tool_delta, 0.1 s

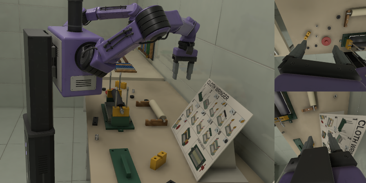R 222 324 1211, 0 100 1, 98 0 19, 53. L -5 304 1730, 0 100 0, -8 0 -100, 89. Base. Camera 605, 3 32 95, 100 -8 0

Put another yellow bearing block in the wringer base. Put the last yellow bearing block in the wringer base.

R477529483500499500500 L500500500 B500500500
